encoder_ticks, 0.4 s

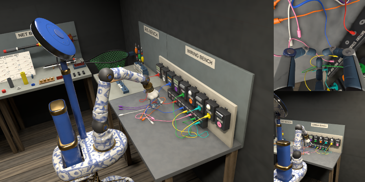R joints -27 14 -11 108 -10 39 34, 539 105 939, 35 -6 -94, 92 -18 35, 20, tips 0 -18 133, 15 9 133, -16 9 133. Torso joints 438. Base. Camera -93 -1289 1930, 28 83 -49, 92 -37 -10
1745,2209,1922,3282,1935,2496,2438,20,0,-18,133,15,9,133,-16,9,133,438,0,0,2048

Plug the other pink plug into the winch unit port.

1726,2242,1979,3266,1807,2588,2163,20,0,-18,133,15,9,133,-16,10,132,438,0,0,2048
